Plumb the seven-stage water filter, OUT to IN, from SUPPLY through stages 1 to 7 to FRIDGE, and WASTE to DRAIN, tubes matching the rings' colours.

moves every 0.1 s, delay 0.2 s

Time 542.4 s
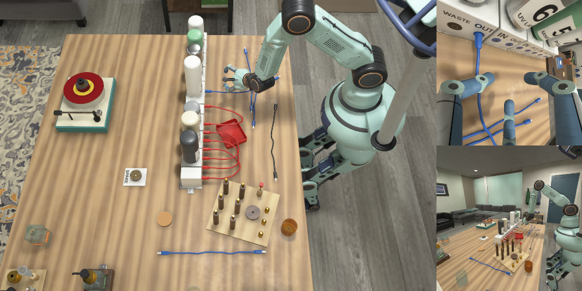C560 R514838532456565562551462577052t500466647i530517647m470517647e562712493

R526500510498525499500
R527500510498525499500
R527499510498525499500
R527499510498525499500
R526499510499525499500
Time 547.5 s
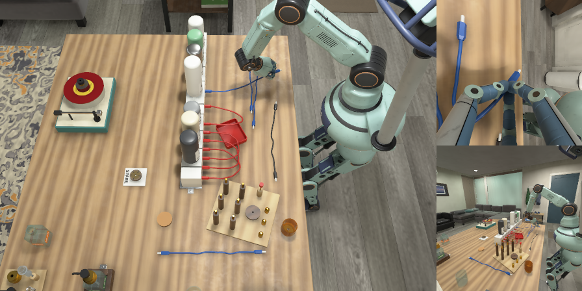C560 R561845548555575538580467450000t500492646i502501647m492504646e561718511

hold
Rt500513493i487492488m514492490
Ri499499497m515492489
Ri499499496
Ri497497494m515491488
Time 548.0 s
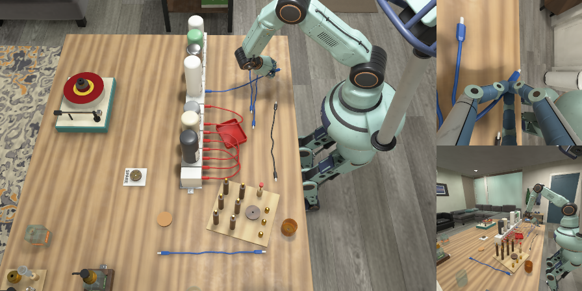C560 R561844548555574538580467450000t500492645i502502646m492504646e561718511

Ri495495494m516490488
Ri494494493
Ri493494494m516489487
hold
hold
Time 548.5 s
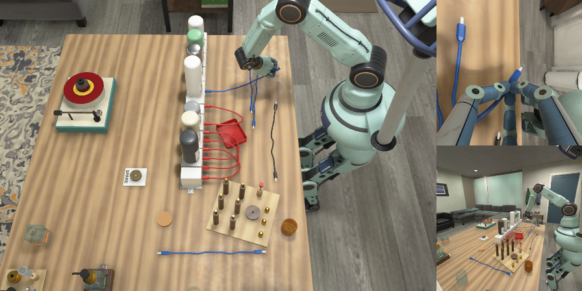C560 R561844548555574538580467450000t500494645i505505644m492506645e561718511

Rt500511493
R500500500500499500500
R498500500500496500500
R494500500500492500500
R489500501501487499500m517489486
R485500501502482499500
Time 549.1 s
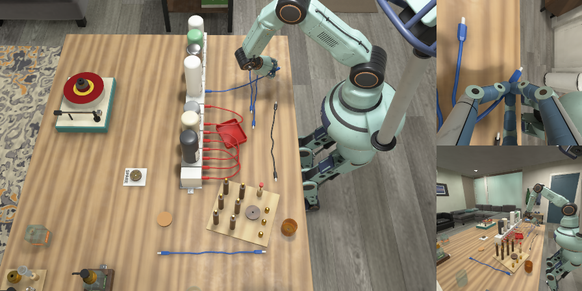C560 R561844548554574540581466452000t500495644i504505644m492506645e561718511

R483500502502478499500
R482500502501475499500m517488486
R481500502502474499500
R481500502502474499500
R481500503502475499500
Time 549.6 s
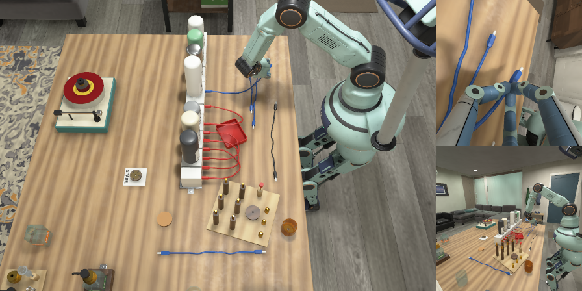C560 R553844550538572557592465482000t500495644i504505644m492507644e560717505

R482499503502475500500
R482499503502475500500
R482500503502475500500
R481500504503475500500
R482500504503475501500
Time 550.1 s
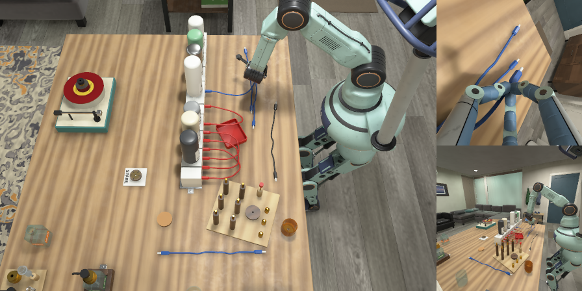C560 R542844552509570571590464525000t500495644i504505643m492507644e560716502

R482500504502475501500
R482500504502475501500
R482500504502474501500
R482500504502474501500
R481499504502474501500
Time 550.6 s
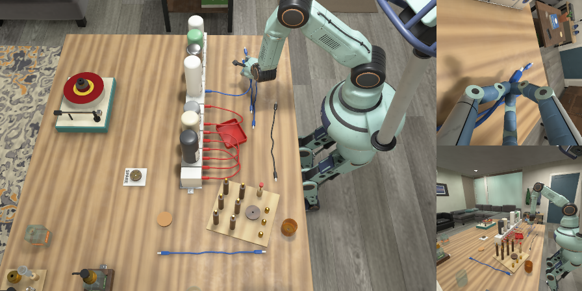C560 R531844554475566570570463561000t500495644i504505643m492507644e561716505

R481500504501474501500
R481500505501474502500
R481500505501474502500
R481499505501474502500
R481499506501475502500
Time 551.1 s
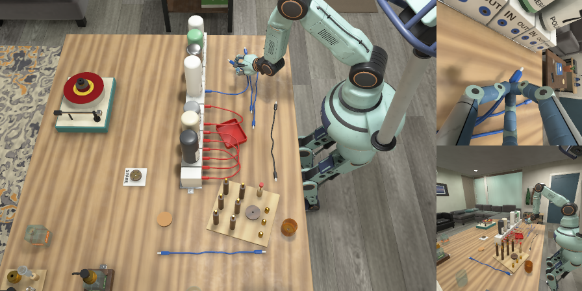C560 R520844556444564552535461585000t500495644i504505643m492507644e563717516

R481500506501474502500
R481501506501475502500
R482502505501477502500
R486507504500482502500
R489512503500487501500
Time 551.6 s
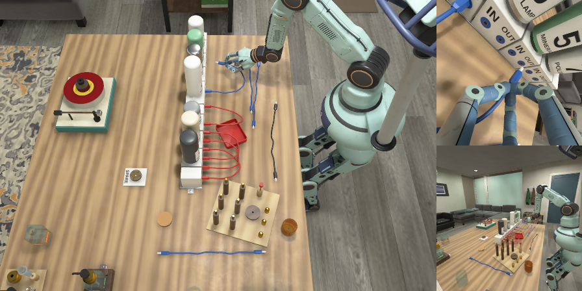C560 R509844558424561522494460592000t500495644i504505643m492507644e568720530

R492516502500492501500
R494517500
R497514499500499500500
R498509499
R500505500
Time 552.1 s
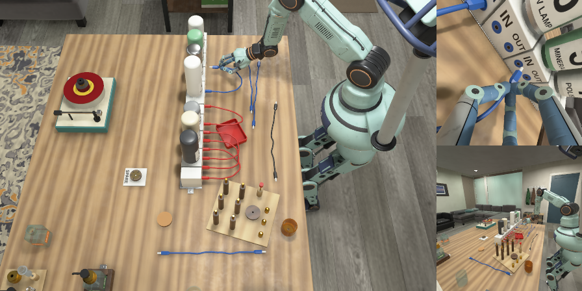C560 R504850558420559506477460589000t500495644i504505643m492507644e567728538

hold
R500500500
hold
hold
hold
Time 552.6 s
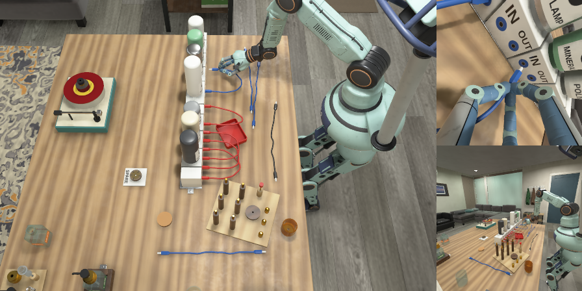C560 R503853558420560505476460588000t500495644i504505643m492507644e566731538

R499500499
R497499498500501499500
R495498498500501498500
R494498498500501498500
R495499499500501498500
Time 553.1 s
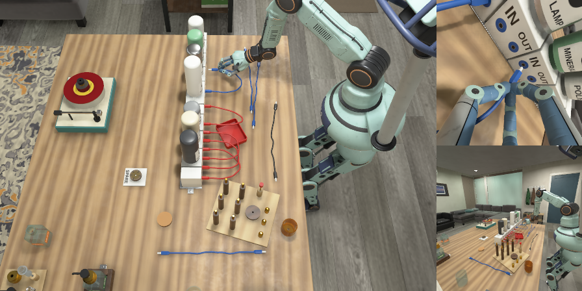C560 R503853558421561506476460589000t500495644i504505643m492507644e566730538

R496501500
R496503501
R496503502
R495502502
R495500500
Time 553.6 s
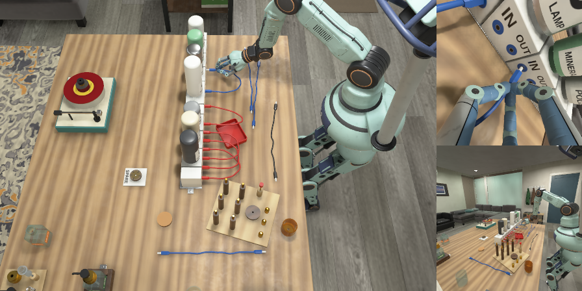C560 R500853558422562507476461589000t500495644i504505643m492507644e565730536

R495499499
R494498499
R492499500
R491500500
R492500500
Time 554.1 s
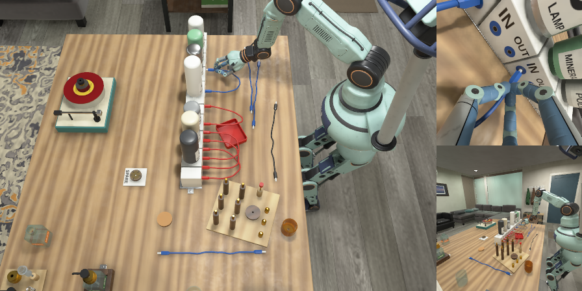C560 R498853558422562507476461589000t500495644i504505643m492507644e564730535

R491499501
R490499501
R488500501m517488486
R487499501500500501500
R486499501m518489486
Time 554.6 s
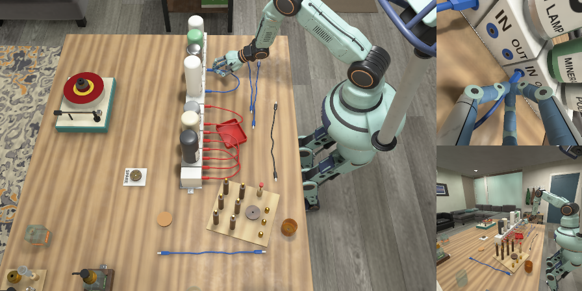C560 R496853558423563507476461589000t500495644i503505643m492506644e563731535

R484500501
R483500500m519490486
R485500499i494494496m519490485
R483500499m520490485
R498501500500500500500
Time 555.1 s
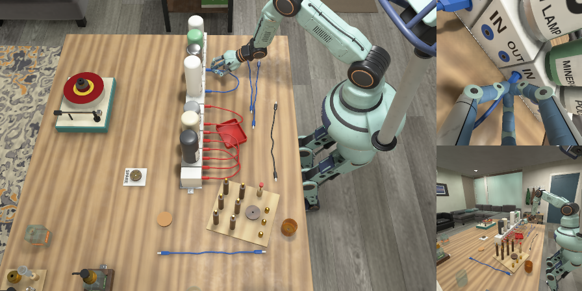C560 R494853558423563507476461589000t500494644i503505642m490503643e563731534

Ri495494497m520491485
hold
Ri494493496
hold
Ri495493496
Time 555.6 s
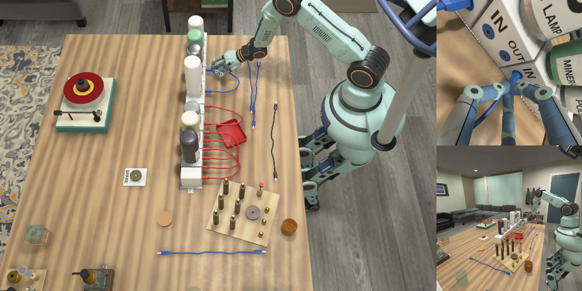C560 R495853558423564507476462589000t500494644i503505643m490504643e563730534

R496501499i495494496
R499501499
R500501500
R501500500
hold
R501500500
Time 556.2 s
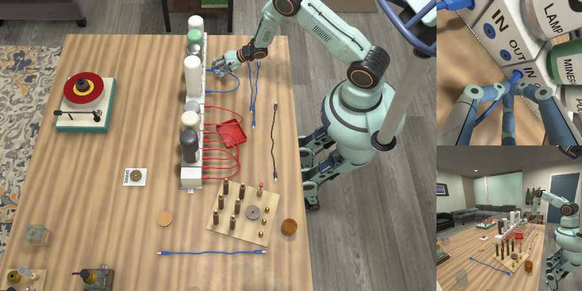C560 R495853558423563507476461589000t500494644i503505643m490504643e563731534

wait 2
R499500499t500490502i515505504m494505504
Rt500468502i525511504m478515504
R499500500t500463501i525511503m474518504
R499499500t500472500i517509501m477515502
R500498500t500494500m493504500
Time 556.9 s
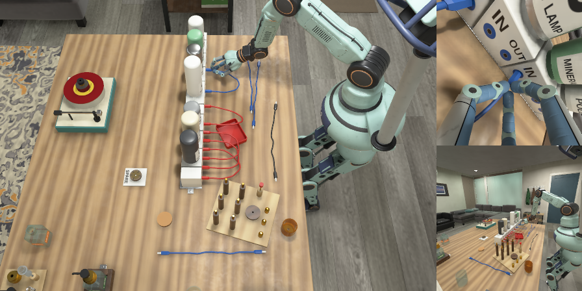C560 R495853558423563507476461589014t500486645i512508645m486508645e563731534

R500496500t500505501m502498500
R501492501500502500500
R503487501500504499500
R506480500500509499500
R509474501500514499500m501499500
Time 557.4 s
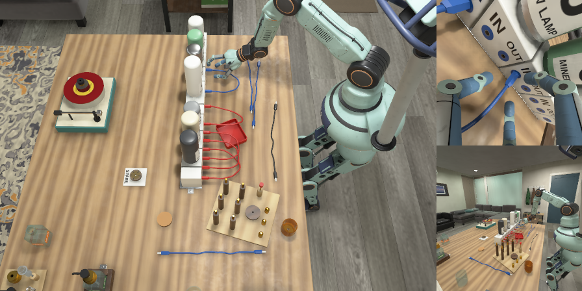C560 R495851558423563508477461589054t500465646i529517646m469518647e564729534

R514475504499519498500
R520480509499523497500
R526487513499525497500
R531494517499526498500
R535499519499526498500
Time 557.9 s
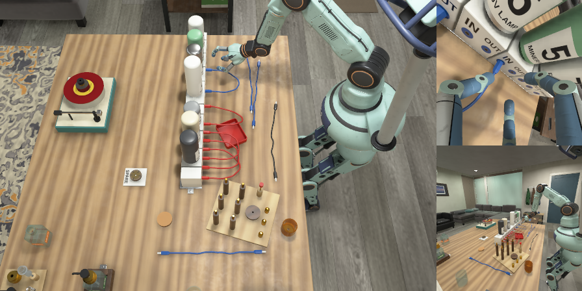C560 R502840561430566528502463593052t500466647i529517646m470517647e568716525

R535500520498526498500
R534501521498526498500
R534503521498526497500
R530507520498526498500
R524512518498526498500
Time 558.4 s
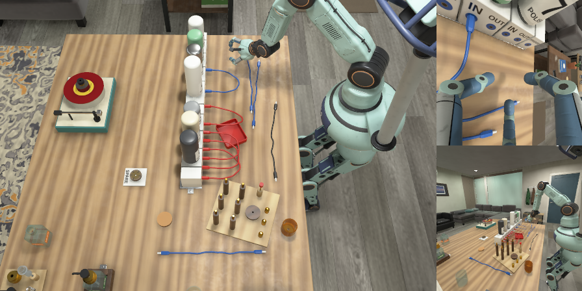C560 R521838571453570554544465583052t500466647i529517646m471517647e571711521

R516519514498526498500
R509523510498526499500
R502522507498522499500
R500519505498518499500
R500513503499513500500
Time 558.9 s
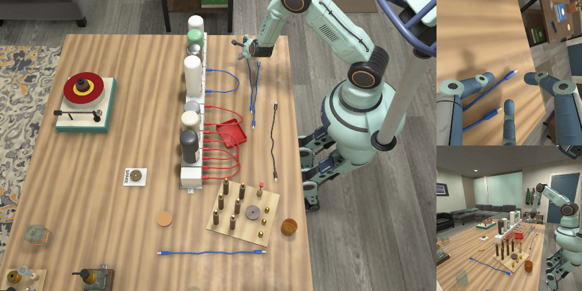C560 R533846580484573566576467555052t500466647i529517646m471517647e566717522

R500507501500508500500
R500503500
hold
hold
hold
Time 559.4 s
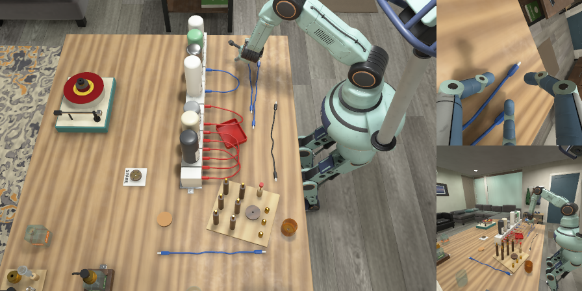C560 R533852581499574567586467539052t500466647i529517646m471517647e561724522

R500503504500499500500t500505500i497498500m505497500
R501507507500497500500
R502511511500495500500t500505500i497498500
R503514513500493500500t500505500i497498501m505497500
R502513512500495500500t500505500i497498501m505497500
R501512508500497500500t500505500i496498500m505497500
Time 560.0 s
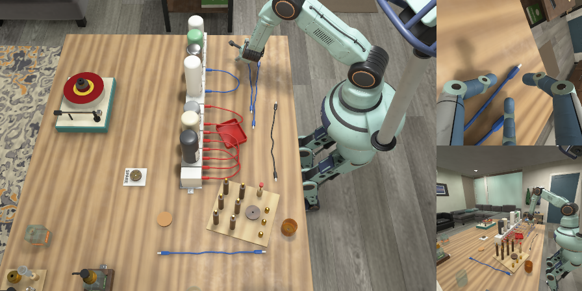C560 R534855584496574567584466542044t500471647i527516646m475514647e561726525

R501510505t500505500i495497500m505497500
R501507502t500505500i495497500m505497500
R500505501t500504500i495497500m505497500
R500505501t500504501i495497500m505497500
R501505501t500503501i495497500m504497500
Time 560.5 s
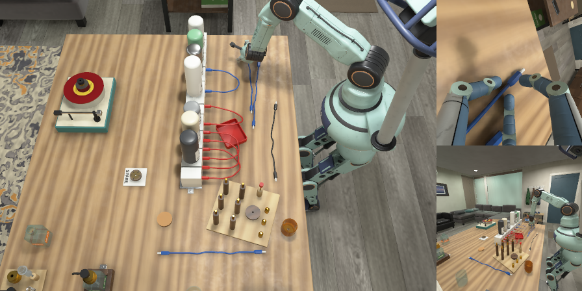C560 R534860588492574566582467547029t500479646i522513647m482511647e560731529

R501505501t500502501i495497500m504497500
Rt500502501i495497500m504497500
Rt500502501i495497499m503497500
Ri495497499m503497500
Rt500501502i495497500m503497500
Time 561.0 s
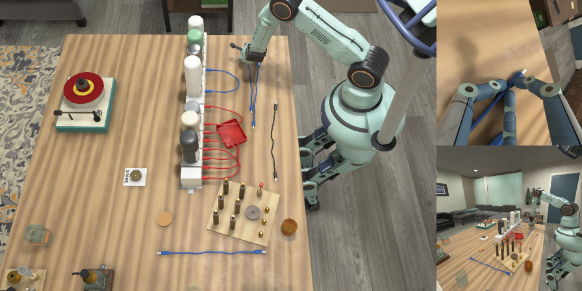C560 R534861588492574567582467547012t500488645i515509647m489507646e560731530

Rt500502501m504497500
R501502500t500502501i498499500m504496500
R501499500t500504500i500500499m505496499
R500494501t500505500m502498499
R500486501t500506500
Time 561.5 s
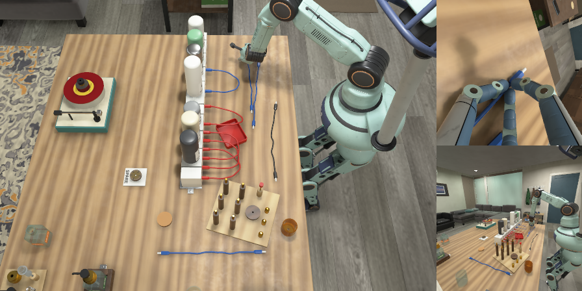C560 R534861588492574567582467547005t500490646i510506647m492506648e560731529

R500478500t500507499
R501473499t500509495i491495495m514490492
R500472499t500523484i473484480m531478474
R500475500t500533472i462478462m542472454
R500482500t500536468i463478458m544472447
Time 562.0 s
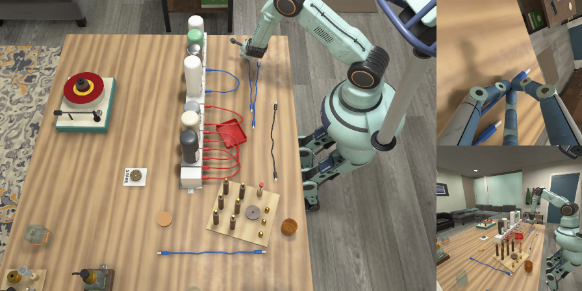C560 R534853588492574566582467547003t500494648i509505646m492509649e563724528

R500490500i466479461m543472448
hold
hold
hold
Rt500512491i496496496m518487486
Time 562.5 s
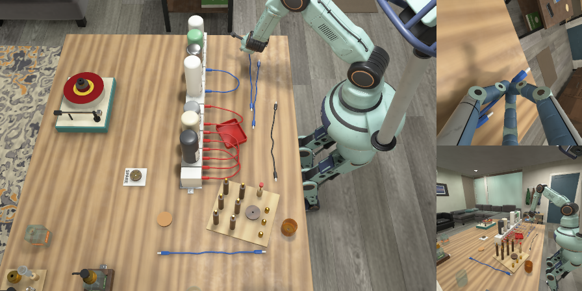C560 R534844588492574566582467547000t500494647i502503643m494506648e567718525

Rm511491491
hold
Ri495497496m512491490
hold
Rm513490489
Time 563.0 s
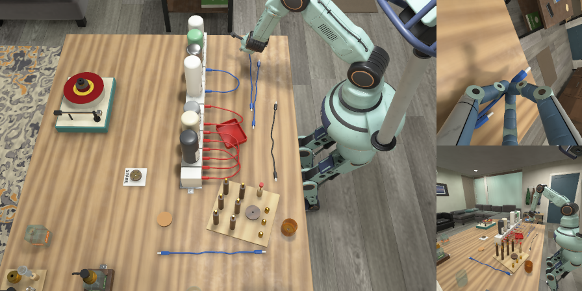C560 R534845588492574566582466547000t500493646i503503642m493506647e567718525

hold
Rm514489489
hold
Rm514489488
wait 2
R501497500500497500500
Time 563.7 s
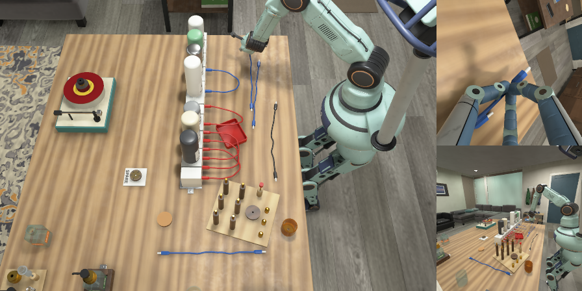C560 R534845588492574566582466547000t500494646i503503642m493507647e567718525

R503493498501494500500
R506487496503490501500m515488488
R508481494505485501500
R510475492506481501500
R510471491506478502500
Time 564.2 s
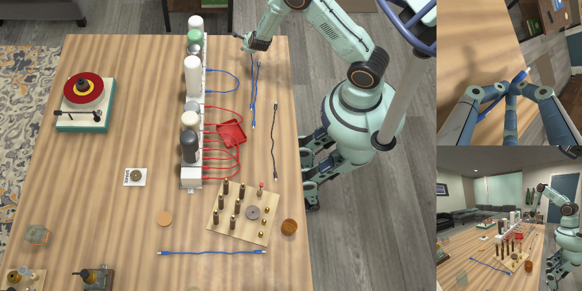C560 R535841587486573567578466553000t500494645i503503641m493508646e569714525

R511470491506476503500
R511470491506475504500
R511471491505476504500
R511471491505476504500
R511470491505475505500
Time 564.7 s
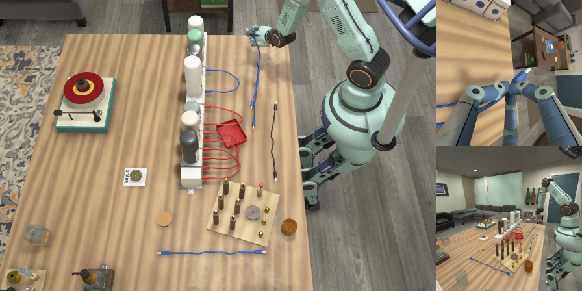C560 R540826583456564563552462576000t500494645i503504641m493508646e583702524

R511470491504476505500
R511470492504475505500
R510470492504475506500
R510471492503475506500
R511470493502475506500
